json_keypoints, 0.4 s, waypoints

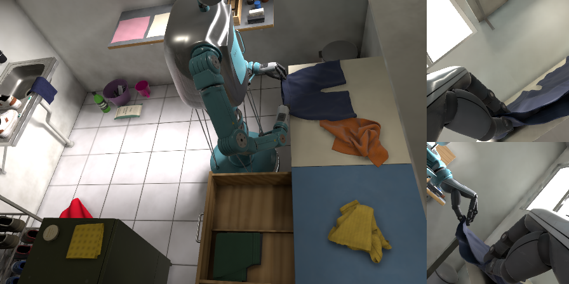R 316 -114 852, 20 69 -70, 20 67 72, 0, tips 12 40 124, 22 47 124, 3 49 125. L 315 115 852, 71 -16 -69, -69 1 -72, 0, tips 16 -38 125, 22 -49 125, 5 -48 126. Base. Camera 355 -1155 2121, -24 56 -79, 97 9 -24
{"right": {"points": [292.1, -196.6, 935.4, 313.8, -120.5, 844.7, 317.8, -107.1, 859.1], "thumb": [12.3, 39.5, 124.0], "index": [21.8, 46.7, 124.4], "middle": [3.1, 49.0, 124.9]}, "left": {"points": [229.4, 134.1, 934.7, 307.7, 115.1, 845.3, 321.6, 114.9, 859.7], "thumb": [15.9, -37.5, 124.9], "index": [22.4, -49.3, 125.4], "middle": [5.3, -48.2, 125.8]}, "base": [0.0, 0.0, 0.000]}

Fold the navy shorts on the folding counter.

{"right": {"points": [292.3, -196.7, 935.6, 314.0, -120.6, 844.9, 317.9, -107.2, 859.3], "thumb": [20.7, 79.4, 100.3], "index": [16.6, 20.9, 108.5], "middle": [5.7, 34.6, 116.5]}, "left": {"points": [229.5, 138.5, 924.9, 307.8, 119.5, 835.4, 321.7, 119.4, 849.8], "thumb": [18.3, -63.6, 114.3], "index": [18.8, -32.7, 117.8], "middle": [5.1, -39.5, 121.1]}, "base": [-0.1, 0.1, 0.000]}
